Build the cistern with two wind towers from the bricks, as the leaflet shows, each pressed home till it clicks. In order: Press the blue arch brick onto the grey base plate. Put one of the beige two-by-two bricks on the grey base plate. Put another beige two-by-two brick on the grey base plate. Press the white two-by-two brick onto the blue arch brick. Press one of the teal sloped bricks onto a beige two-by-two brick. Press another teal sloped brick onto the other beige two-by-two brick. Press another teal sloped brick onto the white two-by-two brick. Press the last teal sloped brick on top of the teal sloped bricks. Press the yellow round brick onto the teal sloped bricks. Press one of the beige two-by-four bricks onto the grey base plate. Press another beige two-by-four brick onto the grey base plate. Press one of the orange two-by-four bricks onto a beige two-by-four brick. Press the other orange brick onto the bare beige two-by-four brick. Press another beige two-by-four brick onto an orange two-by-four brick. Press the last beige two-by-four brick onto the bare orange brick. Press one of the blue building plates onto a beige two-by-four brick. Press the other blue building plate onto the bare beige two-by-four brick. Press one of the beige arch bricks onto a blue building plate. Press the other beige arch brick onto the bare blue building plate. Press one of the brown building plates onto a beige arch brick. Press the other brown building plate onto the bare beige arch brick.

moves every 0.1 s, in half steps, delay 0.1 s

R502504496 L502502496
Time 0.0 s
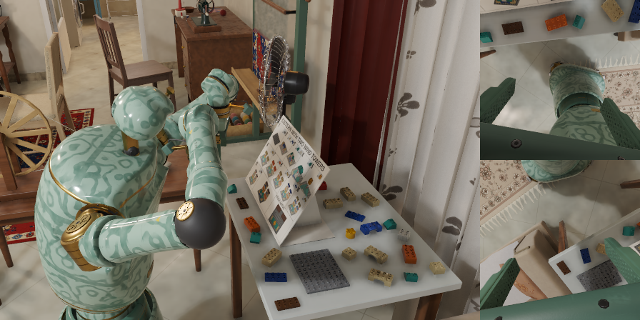C529 R475660481500600500511500599110e483626406 L484662546500600500489500401110e488635607

R507498490
R512490477
R521492455
R533504432
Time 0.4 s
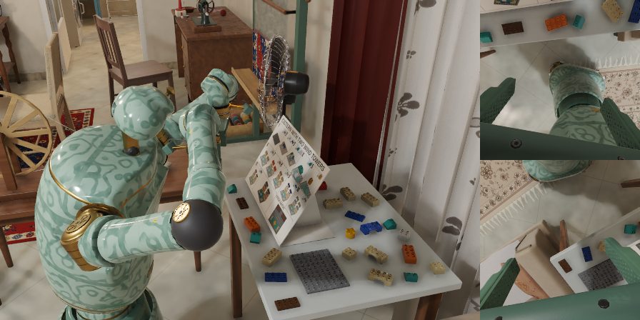C529 R477659478500600500511500599110e482625404 L484662546500600500489500401110e488635607

R534512430
R525512446
R516508468
hold
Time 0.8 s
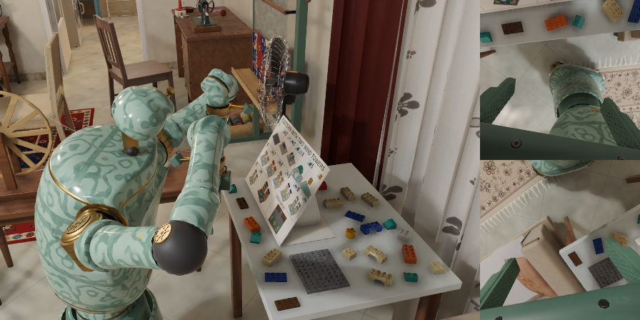C529 R482660465500600500511500599110e476627392 L484662546500600500489500401110e488635607

R504502495
R503502497
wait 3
R505504493
R508506492
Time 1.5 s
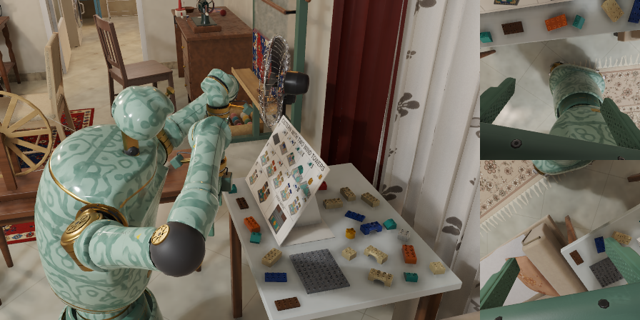C529 R483660465500600500511500599110e475627391 L484662546500600500489500401110e488635607

hold
hold
hold
hold
B502502504
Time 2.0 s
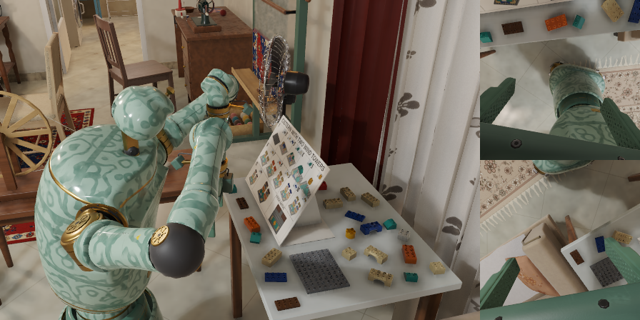C529 R483661464500600500511500599110e475628391 L484662546500600500489500401110e488635607

B505506509
R504502500 B508509515
B511512520
B514516525
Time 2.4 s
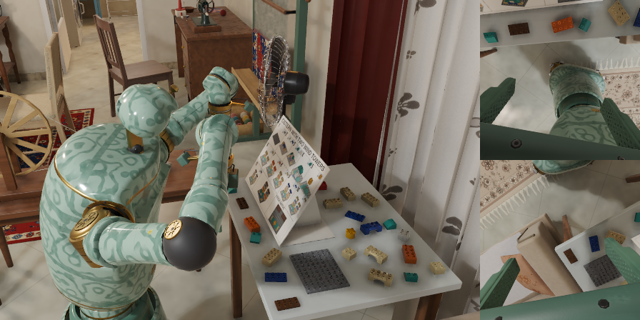C529 R487661470500600500507500600110e480628395 L485662552500600500492500400110e487635612

B516518530
B518521534
B520523537
B521524540
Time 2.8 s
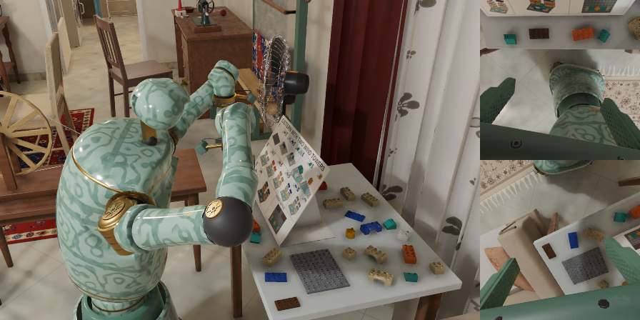C529 R498661487500600500498500600110e496628411 L488662568500600500502500400110e485635627

B522525541
B523527543
B522528544
B522527542
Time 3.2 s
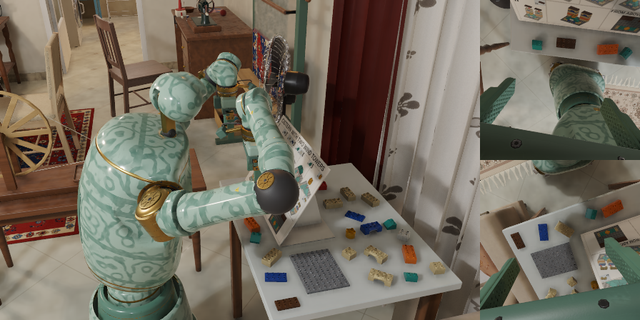C529 R509661512501600500485501599110e518626438 L489662591500600500515499401110e474636651

B522525540
B521523539
B519522536
B517520532
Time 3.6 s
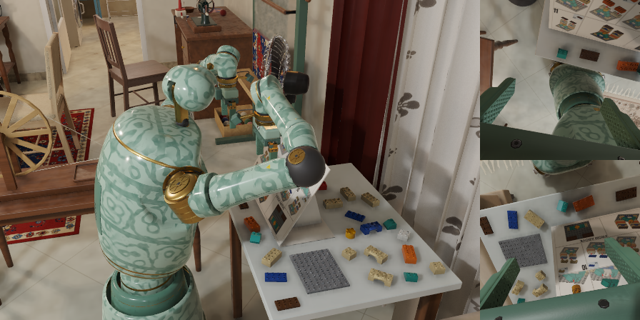C529 R518661535500600500473500596110e535626465 L489662611500600500526500404110e465636670

B515517528
B513514523
B510510517
B506507511
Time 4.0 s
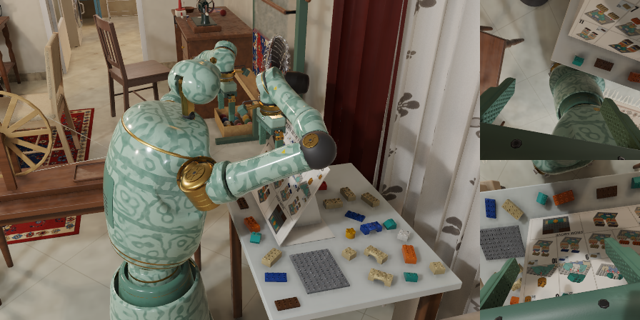C529 R522661551500600500466500594110e545626484 L486662625500600500534500406110e458636683

B503504506
hold
hold
hold
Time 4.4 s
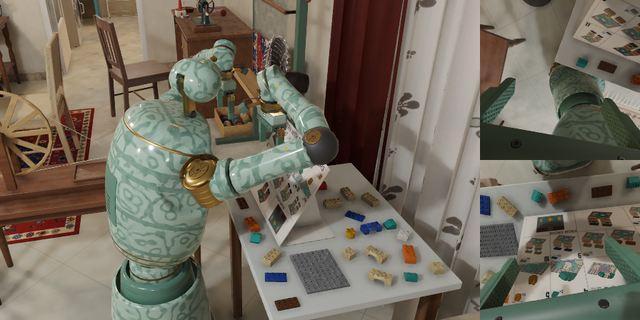C529 R522661554500600500464500593110e547626489 L486662627500600500535500407110e456636686

hold
hold
E492500
E472499
E442498
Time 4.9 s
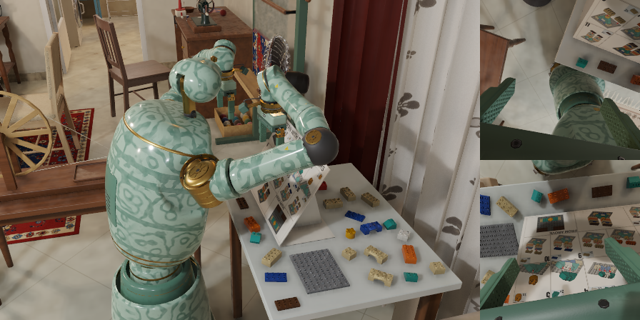C529 R522661554500600500464500593110e547626489 L486662627500600500535500406110e456636686

E410497
E381496
E361495
E349495
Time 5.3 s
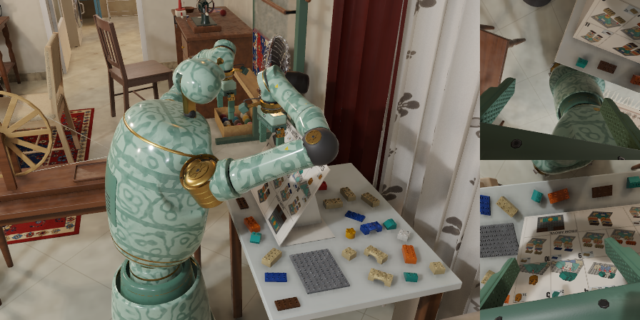C529 R522661554500600500464500593110e547626489 L486662627500600500535500406110e456636686

E347495
E356495
E374496
E401497
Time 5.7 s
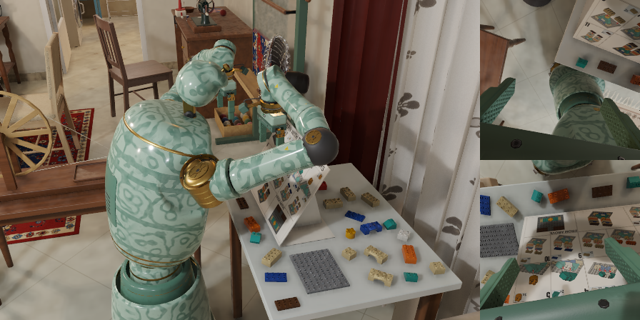C529 R522661554500600500464500593110e547626489 L486662627500600500535500406110e456636686

E434498
hold
hold
hold
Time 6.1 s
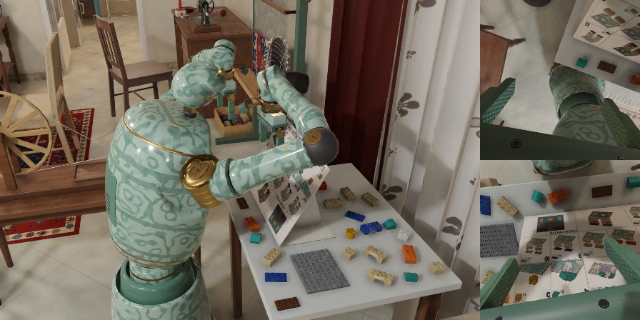C529 R522661554500600500464500593110e547626489 L486662627500600500535500406110e456636686

hold
hold
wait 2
R504486498500502500500
R512474496500506500495
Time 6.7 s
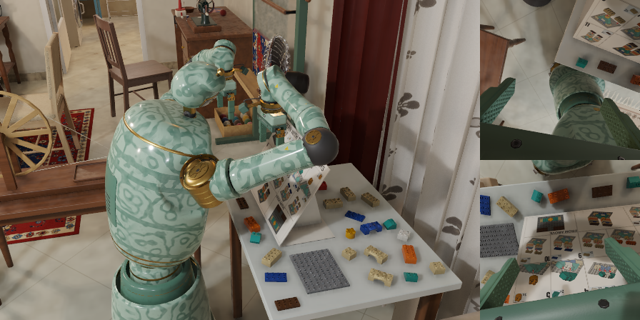C529 R522661554500600500464500593110e547626489 L486662627500600500535500406110e456636686

R538476491500522500500
R567486485500540500494
R589496484500558500500
R600502488499570498495
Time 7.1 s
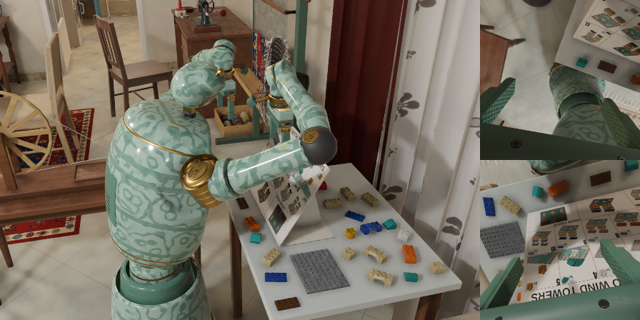C529 R530657553500600500480500598099e545624485 L486662627500600500535500406110e456636686

R602506491499574498500
R600508492499574498495
R600510492499576498500
R599512495498576496494
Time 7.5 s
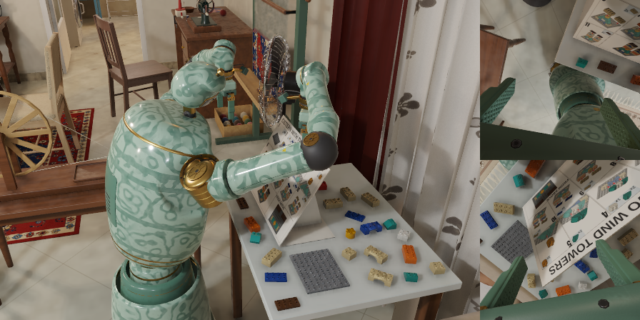C529 R552657551499600500533500594089e546626483 L486662627500600500535500406110e456636686

R597512496498574496500
R596514497500576496495
R591518497500576496500
R584528496501574497495
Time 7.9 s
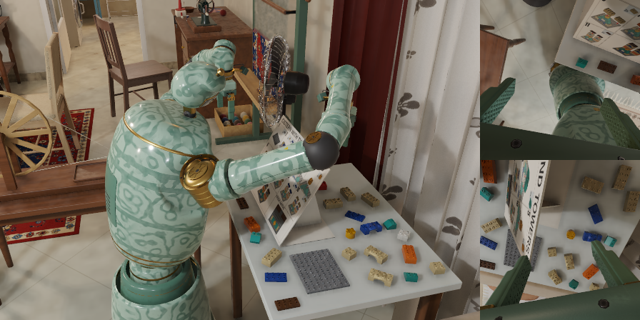C529 R573660550499600500579501562078e547627487 L486662627500600500535500406110e456636686

R568546496501574497500e520542521
R554564494498574496495
R541578492498574496500
R534586491501574497494
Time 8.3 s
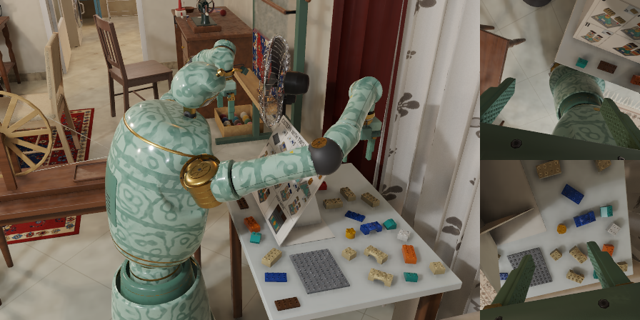C529 R589670549499600500600501510068e551635491 L486662627500600500535500406110e456636686

R531590490501574497500
R530592493501574497495
R530592493501574497500
R532590492499574498494
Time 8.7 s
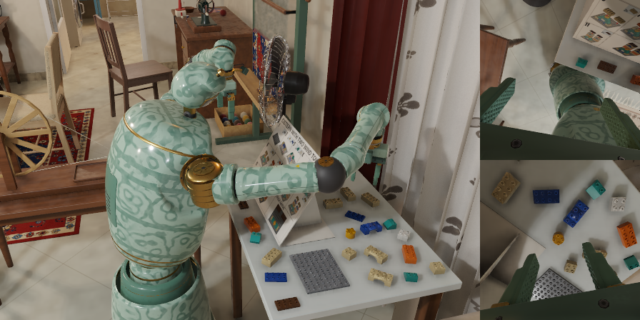C529 R596689548500600500589500455057e554649491 L486662627500600500535500406110e456636686

R535592493499574498500
R533592494501570497496
R527588495501558497500e499560516
R522580495499544498500e496556518
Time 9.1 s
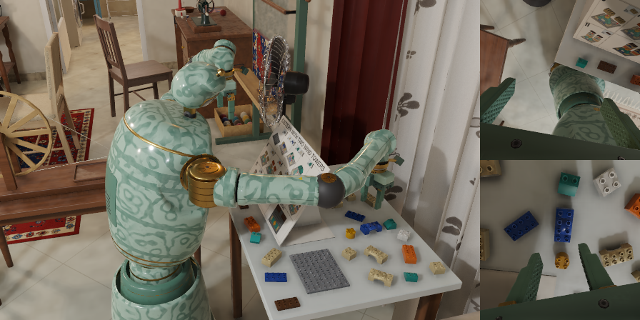C529 R604709546499600500552500415047e555662494 L486662627500600500535500406110e456636686

R512560498499526498500
R504540500
R501520502501502497500
hold
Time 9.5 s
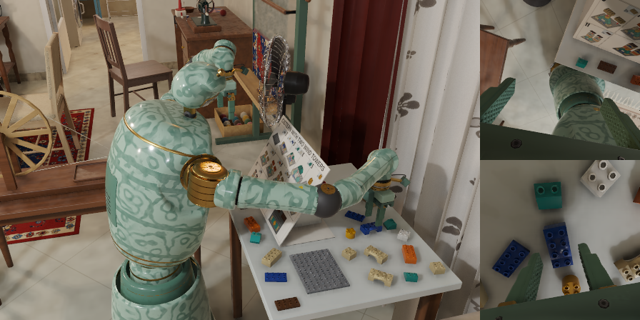C529 R608723545499600500532500405047e555671497 L486662627500600500535500406110e456636686

hold
hold
hold
R497498499
R496496500
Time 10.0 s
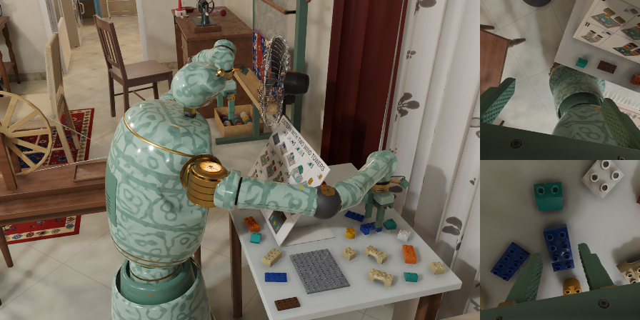C529 R608724546500600500532500405047e555671496 L486662627500600500535500406110e456636686

R494494501
hold
hold
R499512498500502500500
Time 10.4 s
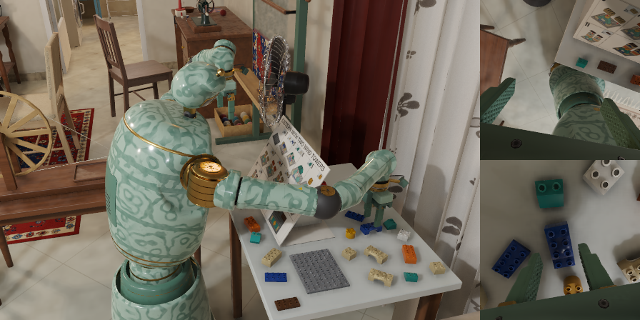C529 R607724546500600500532500405047e554671496 L486662627500600500535500406110e456636686

R499524498500504500500
R497530499
R497528499
R499518498
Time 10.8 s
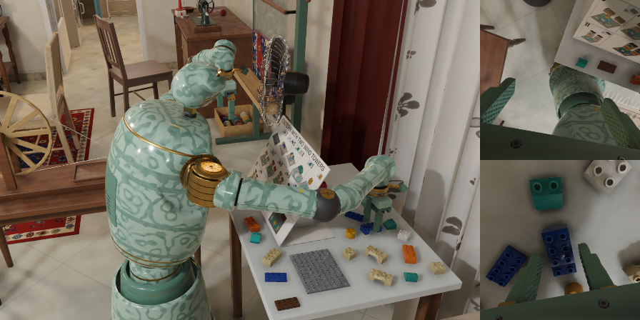C529 R607729546500600500530500405047e554674496 L486662627500600500535500406110e456636686

R500504500500500500460
R500498500500500500460
R498498501500500500468
hold
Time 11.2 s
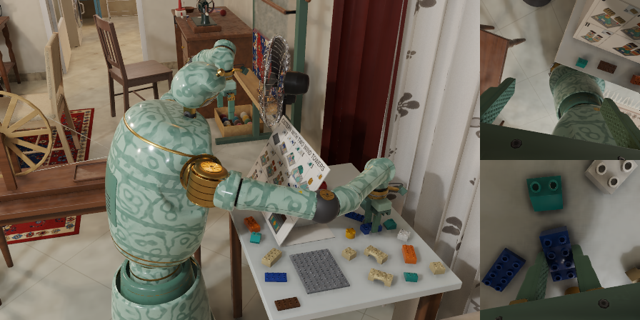C529 R607731546500600500530500405031e554675496 L486662627500600500535500406110e456636686

R497496499
R495482498
R491466496500498500500
R477454478500486500500
R463450456501474502500
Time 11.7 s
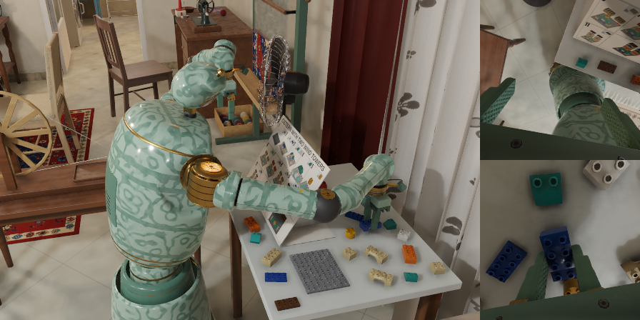C529 R605726545500600500532500405031e554673495 L486662627500600500535500406110e456636686

R449462439501464502500
R441476427501456502500
R437486420500452504500
R436490418500450504500
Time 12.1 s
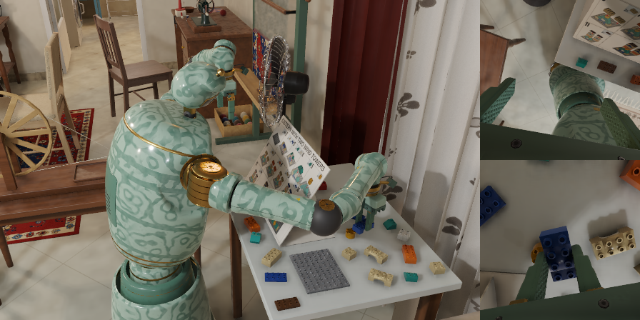C529 R594719531501600500558500418031e551669476 L486662627500600500535500406110e456636686

R436494418499450503500
R436498418499450503500
R435500419499450503500
R433500420499450503500
